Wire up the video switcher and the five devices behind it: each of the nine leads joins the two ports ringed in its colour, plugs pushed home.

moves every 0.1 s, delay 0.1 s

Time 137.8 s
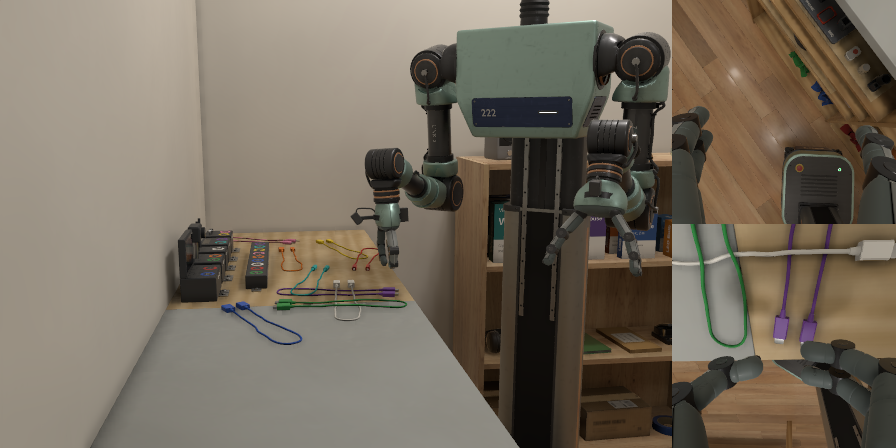C510 R528589621507600496500504600028t500476630i512521631m488521631e566553687 L610566540478591466417500555126t500575645i512426647m488426647e660554617

R501513500504511499500t500501499i500499499m500499499
R501507500502506500500t500501500i500501500m500501500
hold
hold
hold
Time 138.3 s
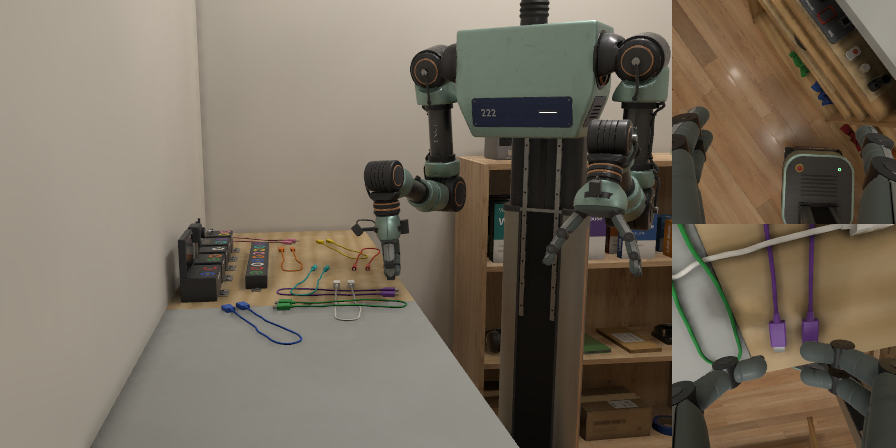C510 R528593621507600499511500599026t500478629i512521630m488521630e567553685 L610566540478591466417500555126t500575645i512426647m488426647e660554617

R494512497
R489523493500500499500
R491522494
R497513498
R500506501
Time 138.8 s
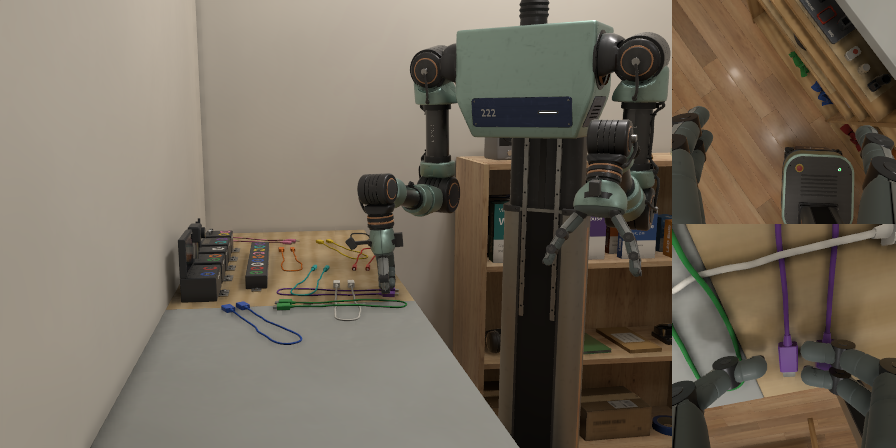C510 R525601618509600499511500599026t500478629i512521631m488521631e563553684 L610566540478591466417500555126t500575645i512426647m488426647e660554617

R501502501
R500501497500503501500
R500501492500507500500
R499502490499509500500 L500500500
R499502490499509500500
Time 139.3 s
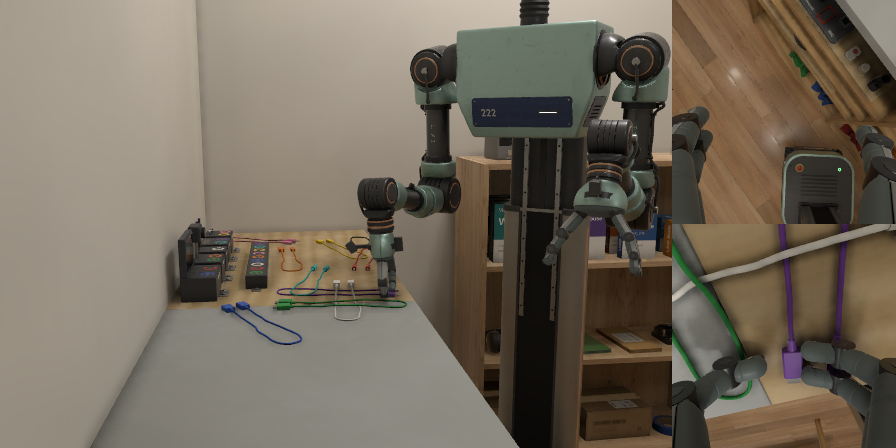C510 R525603616508600499519500598027t500478629i512521630m488521631e564554682 L610566540478591466417500555126t500575645i512426647m488426647e660554617

R499501490500509500500i500499500
R500502490500509500500
R499503491500509500500
R499503491500508500500
R500503495
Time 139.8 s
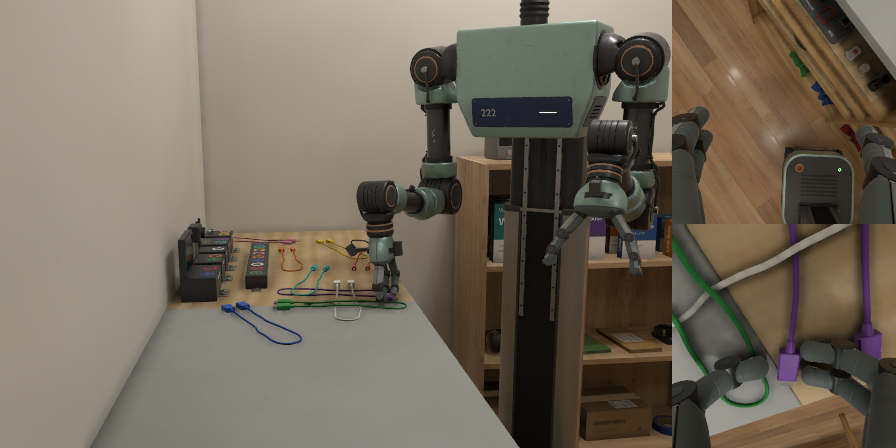C510 R524603610508600498534500594024t500480628i512521630m488521631e564554677 L611566540478591466417500555126t500575645i512426647m488426647e660554617

R500503500t500498502i500500501
Rt500497503
R500502501500499500500t500496503i500501501
Rt500496503
hold
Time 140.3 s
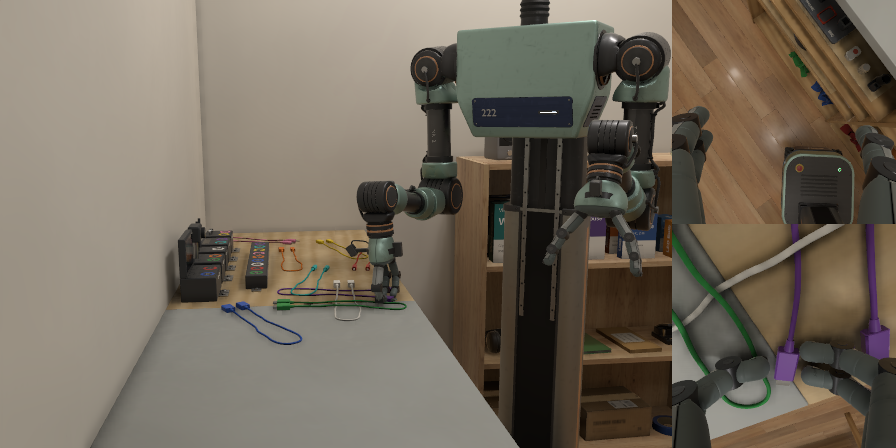C510 R524603610508600497534500594024t500480628i512520630m488521631e564554677 L611566540478591466417500555126t500575645i512426647m488426647e660554617

R500502502500501500500t500495504i500501502
R500501503500505500500
R499501504500509500500t500494504i500502502
R499501504501507500500
hold
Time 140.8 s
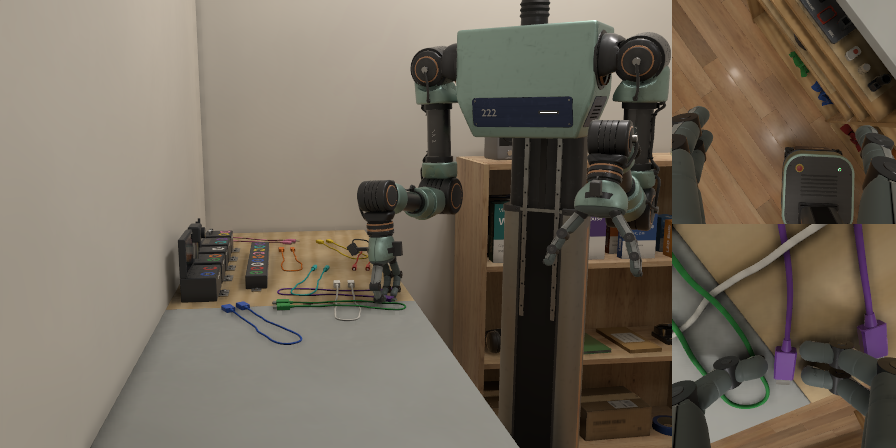C510 R524603611507600496543501590027t500477630i512521631m488521631e564554679 L611566540478591466417500555126t500575645i512426647m488426647e660554617

R500502502501501500500
hold
hold
R500503502t500505500i500495499m500495500
Ri500494499
Rm500495500
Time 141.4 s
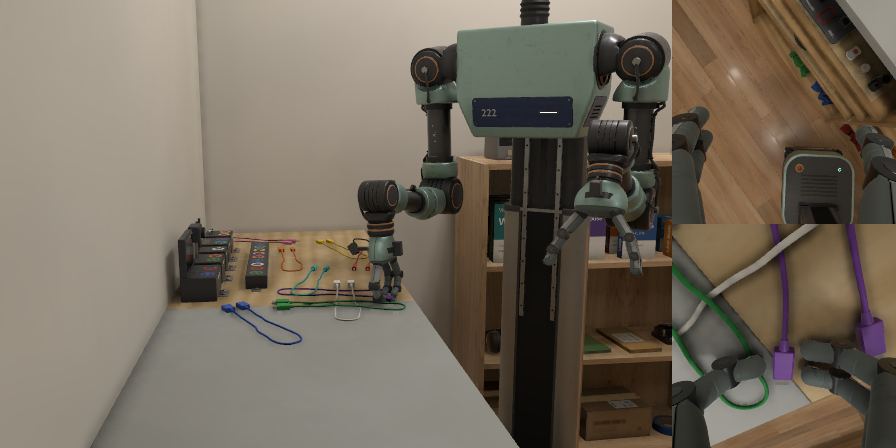C510 R524603611507600496543501590024t500478630i512519631m488519631e564554678 L611566540478591466417500555126t500575645i512426647m488426647e660554617

Rt500499500i500495500m500495500
Ri500495500m500495500
R501502504501500500500i500495500m500495500
Ri500495500m500495500
R500502502500500500500i500495500m500495500
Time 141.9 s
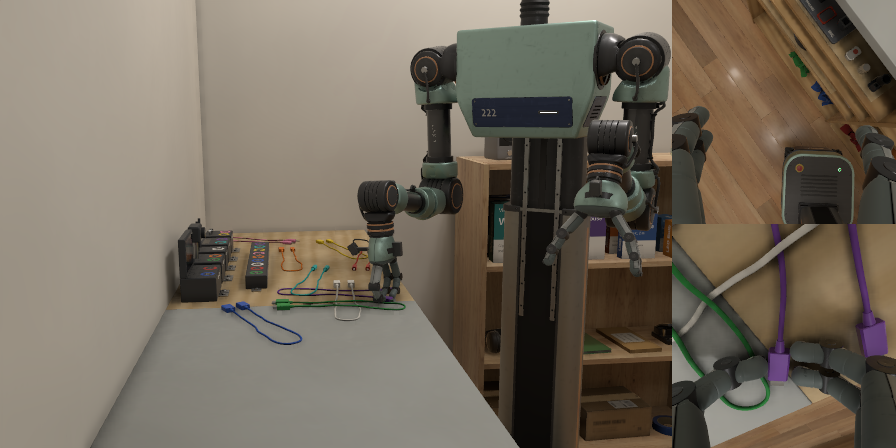C510 R524603611506600496544501590017t500478629i512512631m488512631e564554678 L611566540478591466417500555126t500575645i512426647m488426647e660554617

R499500503497500503500i500500499m500495500
R499499504492500506500i500501500m500495500
R499496505487500510500t500503500i500499500m500499500
R500492507482499512500t500509497i500494498m500496497
R504487509478499514500t500516493i500489495m500491494
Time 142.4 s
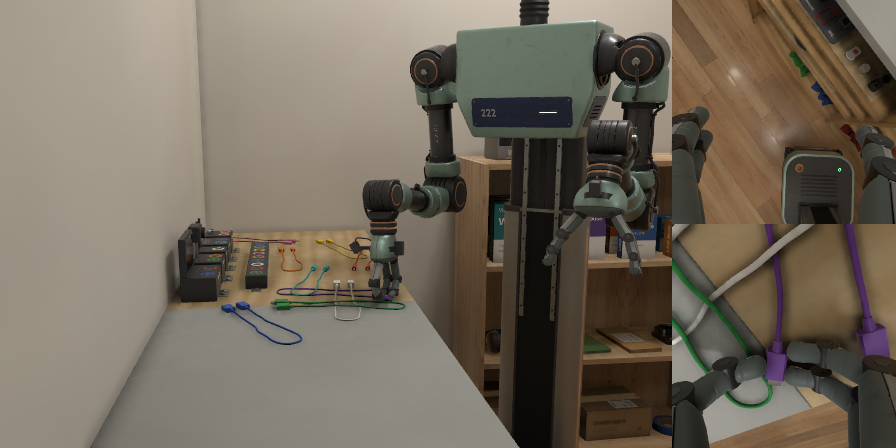C510 R523602612496598482543518589013t500479630i512510631m488507631e571552690 L610566540478591466417500555126t500575645i512426647m488426647e660554617

R507484511477499515500
R510482512477499515500t500515492i500490495m500489494
R512481513477500515500i500489494m500488493
R513482515478501513500t500516491
R512483518480502512500t500516490
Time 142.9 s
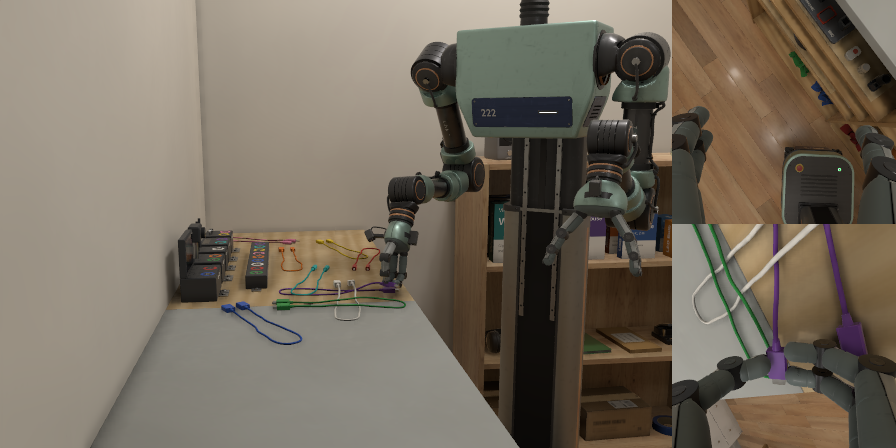C510 R527594617473580446532560573010t500481631i512508631m488508631e590538715 L611566540478591466417500555126t500575645i512426647m488426647e660554617

R510483521482504512500
R508484523483506512500t500517489i500488493m500487492
R505485525483508513500
R501487525484510512500t500518488i500487492m500486491
R498489521488509510500
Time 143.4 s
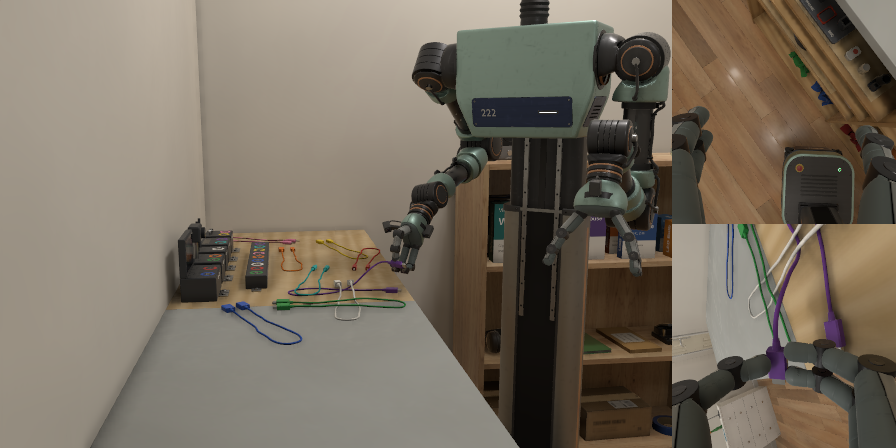C510 R531585628453552429521585548010t500481631i512508631m488508631e602519727 L611566540478591466417500555126t500575645i512426647m488426647e660554617

R494493516493508508500
R493496514495508506500t500519487i500486491m500485491
R493496513495508505500
R494495512495508506500t500520486i500485491m500484490
R489493521493513509500
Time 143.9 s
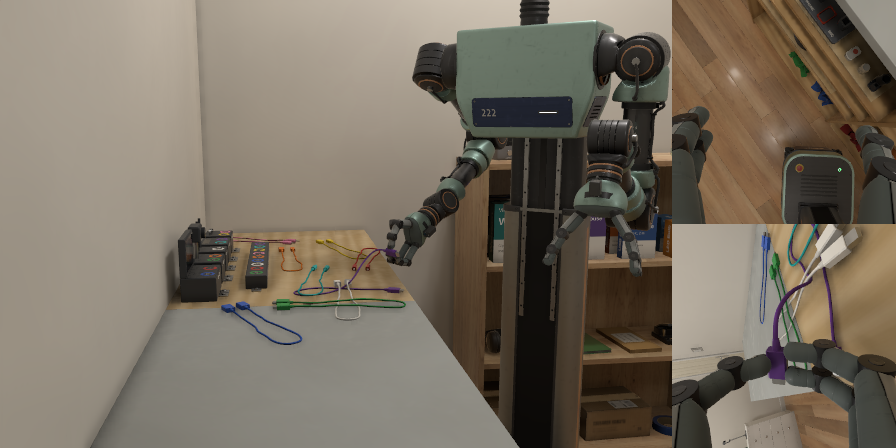C510 R528582636437536431516593534010t500481631i512508631m488508631e605516728 L611566540478591466417500555126t500575645i512426647m488426647e660554617

R481490535491521512500t500521485i500485490
R476489547491527513500
R476489554494530513500t500522484i500484489m500483489
R479490555497530510500
R482490555498530508500t500523483
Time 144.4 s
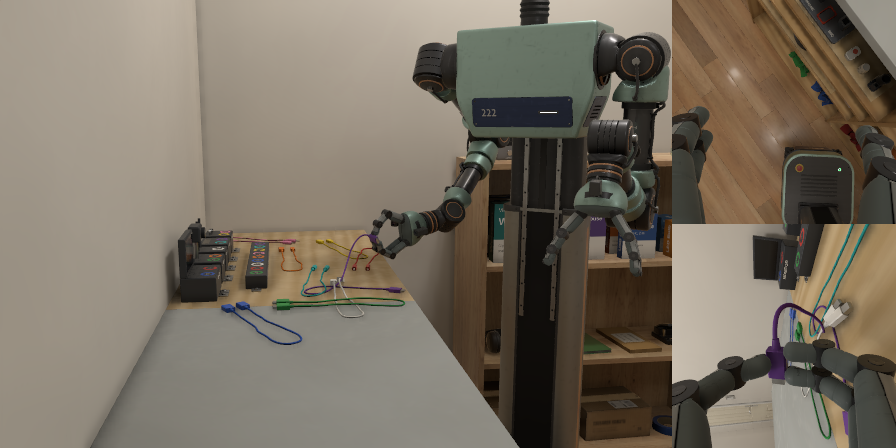C510 R517576658409513460506598517010t500481631i512508631m488508631e606515728 L611566540478591466417500555126t500575645i512426647m488426647e660554617

R484490556500530506500
R485491557501530504500t500524481i500483488m500482488
R485491558502530501500
R484491557503529499500
R482491556506527498500
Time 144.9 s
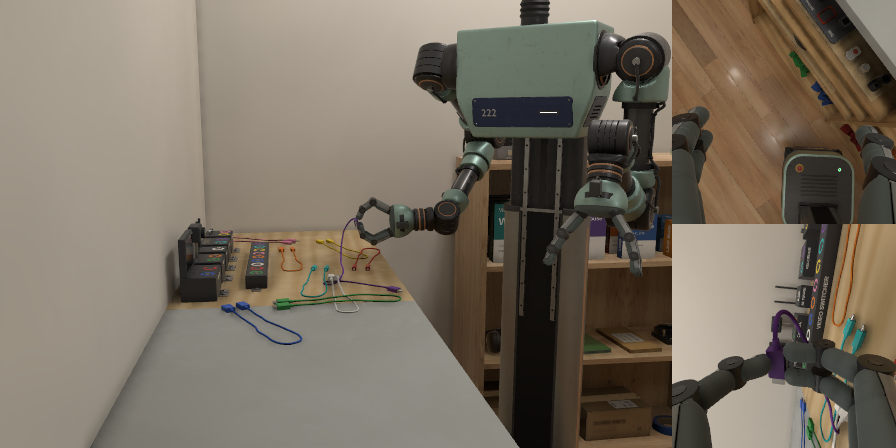C510 R509571690401506511508599515010t500481631i512508631m488508631e600516733 L611566540477591466417500555126t500575645i512426647m488426647e660554617

R480492553508525496500
R479493544509520495500
R481495532509514494500
R485496520507509495500
R489496512505506497500
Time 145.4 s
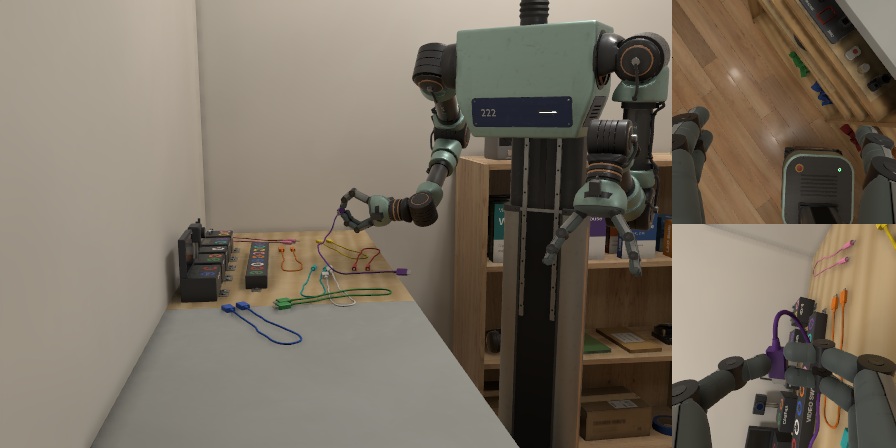C510 R499568714411509545522594525010t500481631i512508631m488508631e577514744 L610566540478591466417500555126t500575645i512426647m488426647e660554617

R493497506503503499500
hold
hold
hold
hold
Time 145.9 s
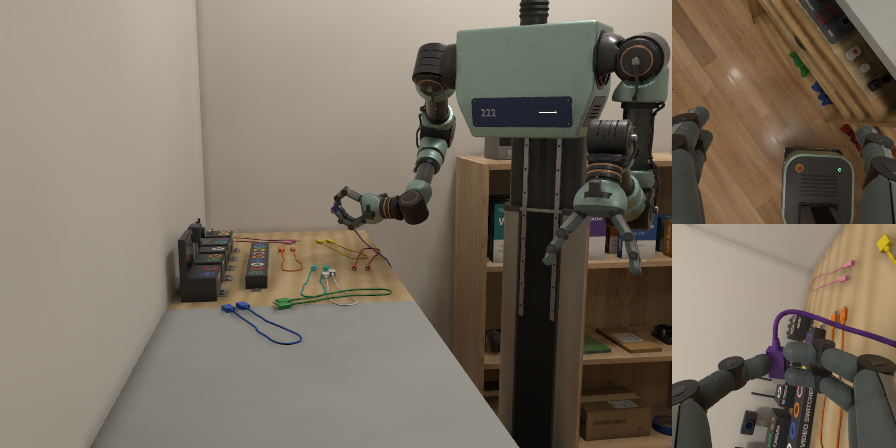C510 R497568716413509549525593527010t500481631i512508631m488508631e572514745 L610566540478591466417500555126t500575645i512426647m488426647e660554617

hold
hold
R500500499
hold
hold
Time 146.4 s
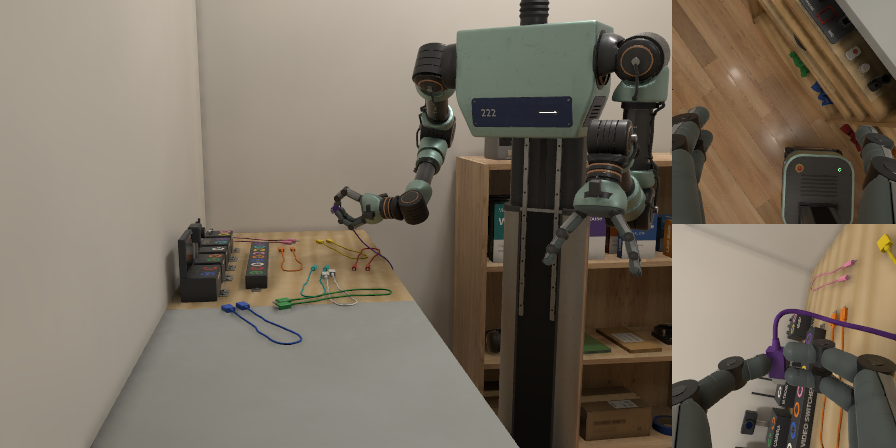C510 R497568716413509549525593527010t500481631i512508631m488508631e572515745 L610566540478591466417500555126t500575645i512426647m488426647e660554617

hold
hold
hold
hold
hold
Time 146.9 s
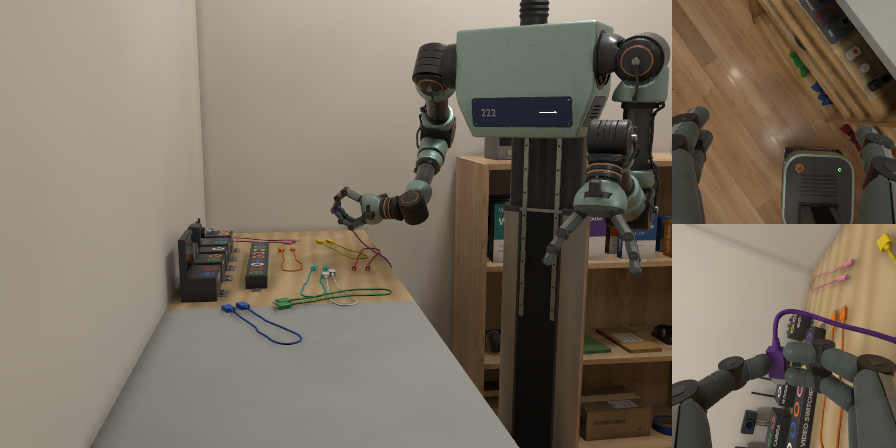C510 R497568716413509549525593527010t500481631i512508631m488508631e572515745 L610566540478591466417500555126t500575645i512426647m488426647e660554617

hold
Ri500483489m500483489
hold
hold
hold
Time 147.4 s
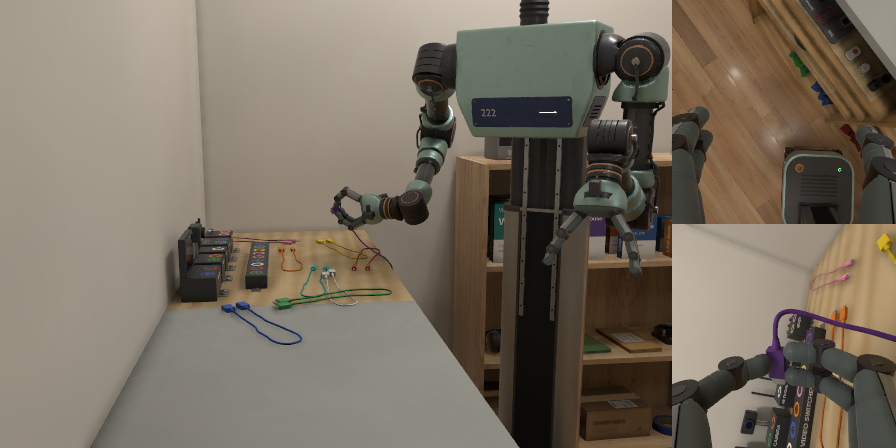C510 R497568716413509549525593527010t500481631i512508631m488508631e572515745 L610566540478591466417500555126t500575645i512426647m488426647e660554617

hold
hold
hold
hold
hold
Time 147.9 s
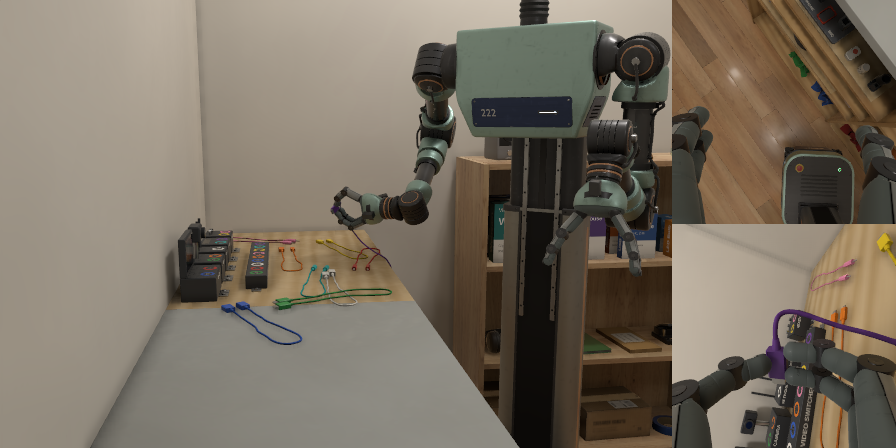C510 R497568716413509549525593527010t500481631i512508631m488508631e572515745 L610566540478591466417500555126t500575645i512426647m488426647e660554617

hold
hold
hold
hold
hold
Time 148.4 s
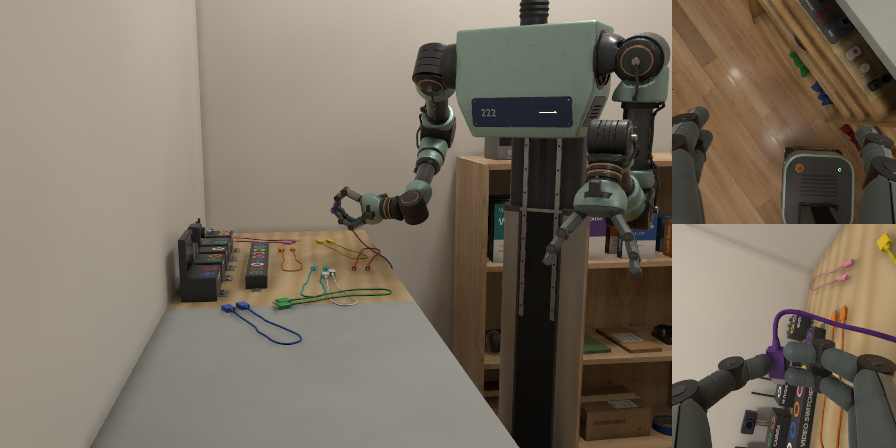C510 R497568716413509549525593527010t500481631i512508631m488508631e572515745 L610566540478591466417500555126t500575645i512426647m488426647e660554617

hold
hold
hold
hold
hold
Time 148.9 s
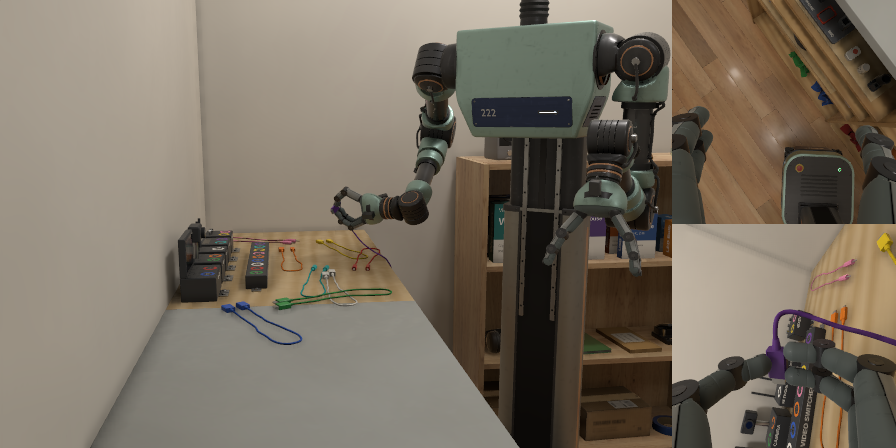C510 R497568716413509549525593527010t500481631i512508631m488508631e572515745 L610566540478591466417500555126t500575645i512426647m488426647e660554617

hold
hold
hold
hold
hold
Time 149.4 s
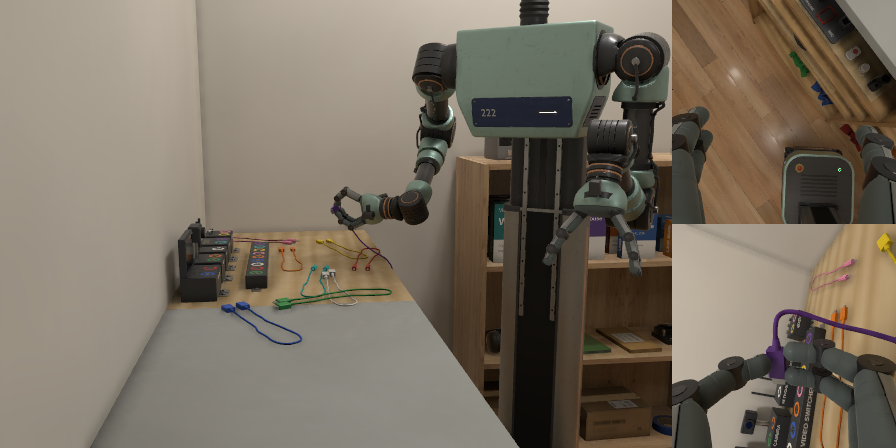C510 R497568716413509549525593527010t500481631i512508631m488508631e572515745 L610566540478591466417500555126t500575645i512426647m488426647e660554617

hold
Rt500524480m500483490
hold
hold
hold
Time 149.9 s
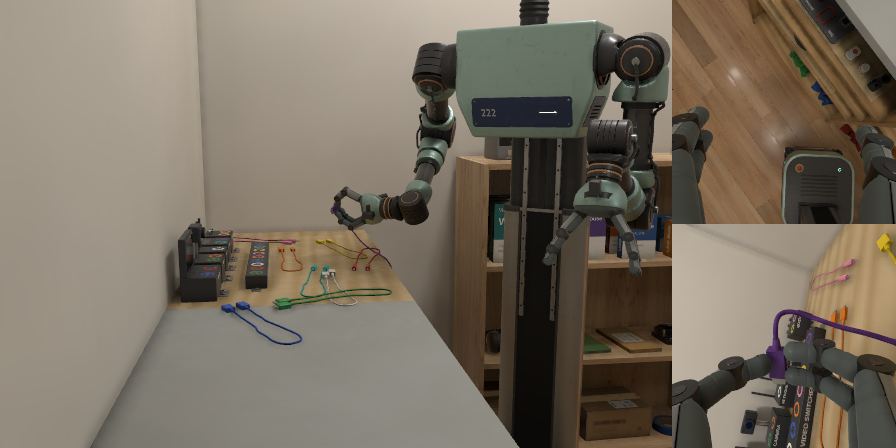C510 R497568716413509549525593527010t500481631i512508631m488508632e572515745 L610566540478591466417500555126t500575645i512426647m488426647e660554617

hold
hold
hold
hold
hold
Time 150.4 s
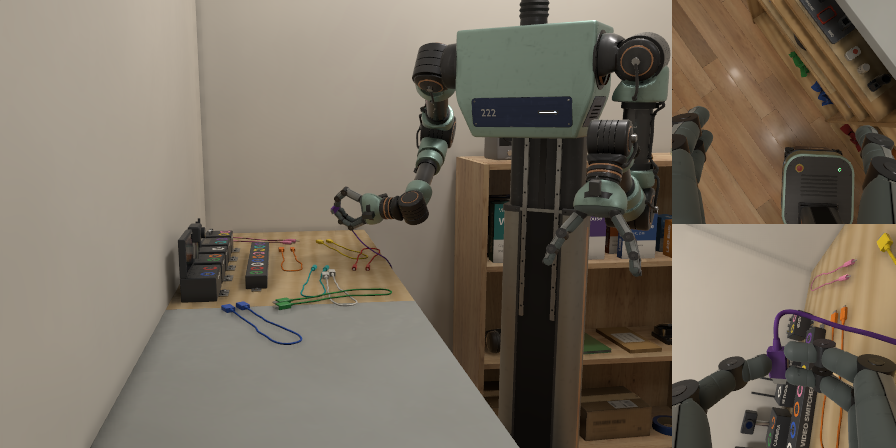C510 R497568716413509549525593527010t500482631i512508632m488508632e572515745 L610566540478591466417500555126t500575645i512426647m488426647e660554617

hold
hold
hold
hold
hold
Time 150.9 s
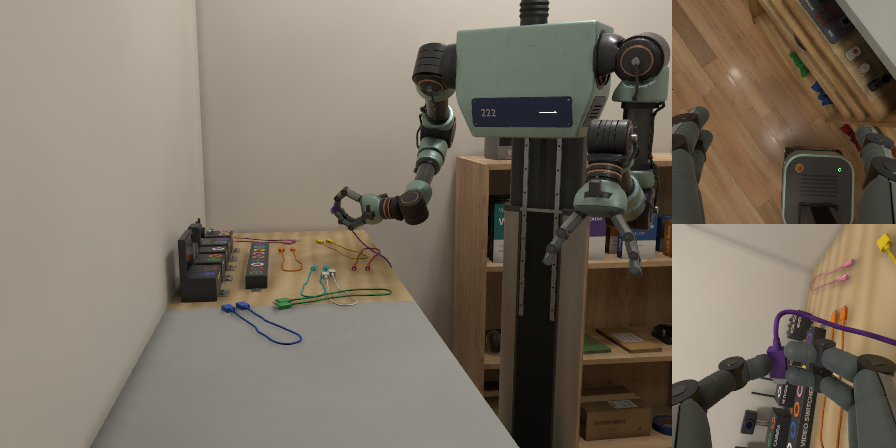C510 R497568716413509549525593527010t500482631i512508632m488508632e572515745 L610566540478591466417500555126t500575645i512426647m488426647e660554617

hold
hold
hold
hold
hold
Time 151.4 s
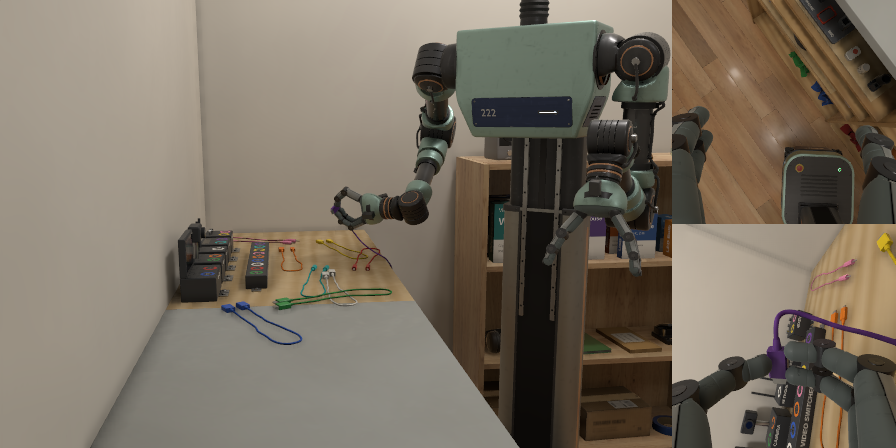C510 R497568716413509549525593527010t500482631i512508632m488508632e572515745 L610566540478591466417500555126t500575645i512426647m488426647e660554617

hold
hold
hold
hold
hold
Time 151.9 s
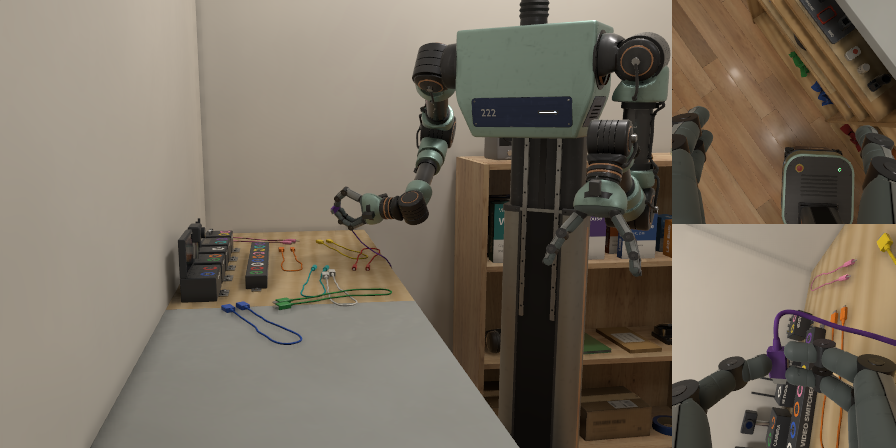C510 R497568716413509549525593527010t500482631i512508632m488508632e572515745 L610566540478591466417500555126t500575645i512426647m488426647e660554617

R500496500t500523481i500482487m500482489e500497500 L500497500e500497500
R500491500e500491500 L500491500e500491500
R500484500e500485500 L500484500e500484500
R501479500e500480500 L501479500e500480500
R501473500e498476502 L501473500e498478498
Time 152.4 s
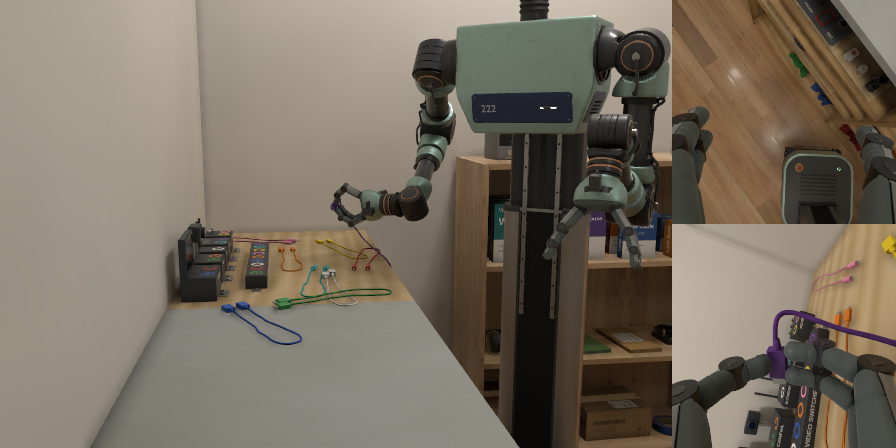C510 R497563716413509549525593527010t500481631i512508632m488508632e572509746 L610561540478591466417500555126t500575645i512426647m488426647e660548617

R501474500e498476502 L501474500e498479498
R500477500e498478501 L500478500e499479499
R500478500e499479500 L500479500e500479500
R500479500e500480500 L500479500e500479500
R500478499e500479500 L501478500e500478500
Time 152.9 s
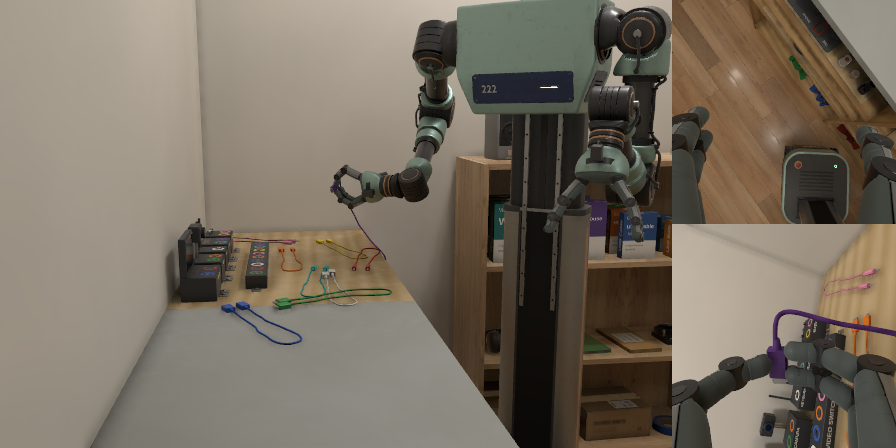C510 R497551716413509549525593527010t500481631i512508632m488508632e571497746 L610549540478591466417500555126t500575645i512426647m488426647e659537617

R500478500e500479500 L501478500e500478500
R501478500e500479500 L501479500e501479500
R501478500e500479500 L500479500e500479500
R501479500e500480500 L500480500e500479500
R500479500e500480500 L500479499e500479500
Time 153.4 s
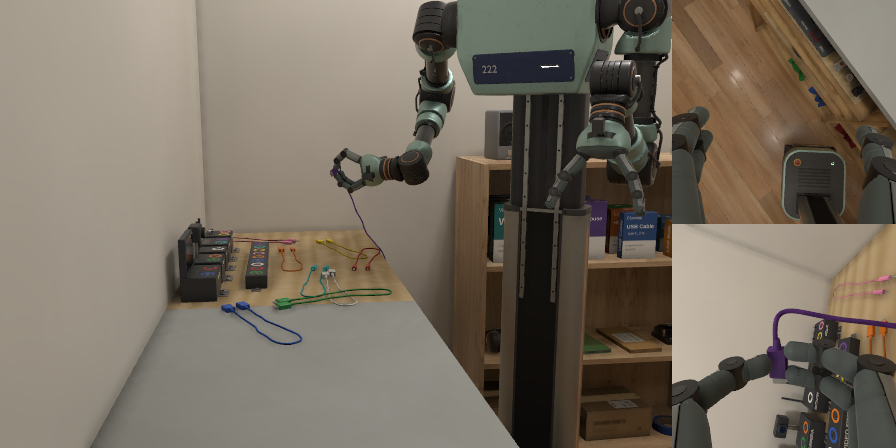C510 R497539716413509549525593527010t500481631i512508632m488508632e571485746 L610537540478591466417500555126t500575645i512426647m488426647e659526617

R500480500e500481499 L501480500e501479500
R500480500e501481499 L501480500e501479501
R501482500e502482498 L501483500e502478503
R501488500e503488497 L500489500e502483503
hold
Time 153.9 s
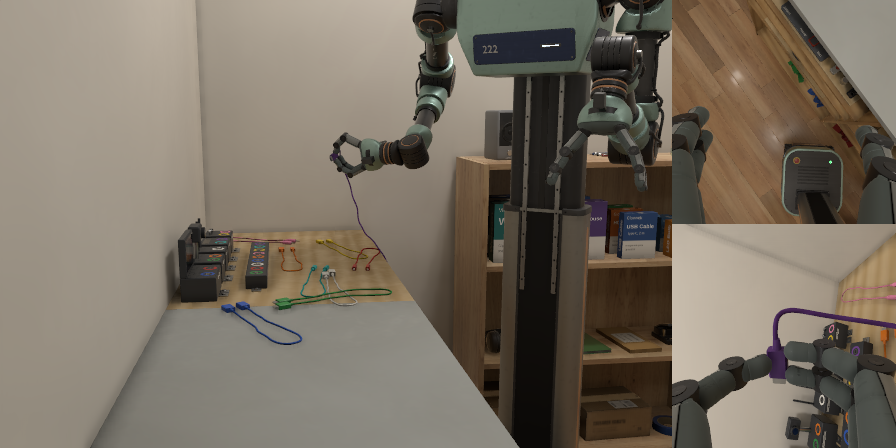C510 R497530716413509549525593527010t500481631i512508632m488508632e572476745 L610528540478591466417500555126t500575645i512426647m488426647e660515617

hold
hold
hold
hold
hold
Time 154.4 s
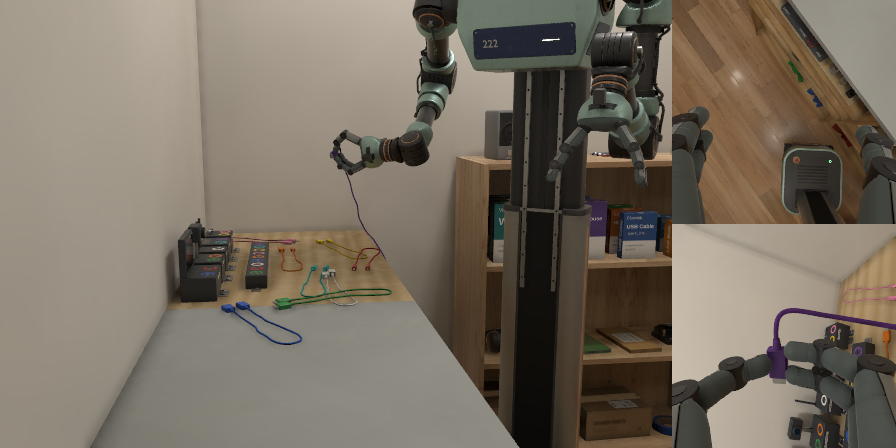C510 R497529716413509549525593527010t500481631i512508632m488508632e572476745 L610527540478591466417500555126t500575645i512426647m488426647e660515618

hold
hold
hold
hold
hold
